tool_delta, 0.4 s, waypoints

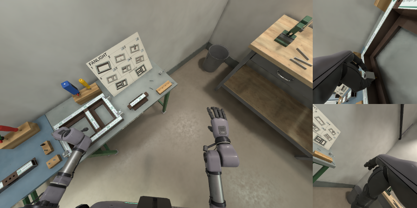R 310 648 163, 10 79 61, -8 -60 80, 96, tips 15 -12 123, 26 105 124, 5 106 125, -16 106 122, -40 102 103. L -595 788 68, -41 85 -34, 79 13 -60, 7, tips 15 -31 124, 22 -61 125, 5 -44 63, -12 -43 55, -28 -40 51. Base. Camera 845, 0 93 36, 100 0 0

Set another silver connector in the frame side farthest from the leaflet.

R500500500500500500500 L499500507500500499493t503487496i499513496m500500500r500501501l500500500 B500500500
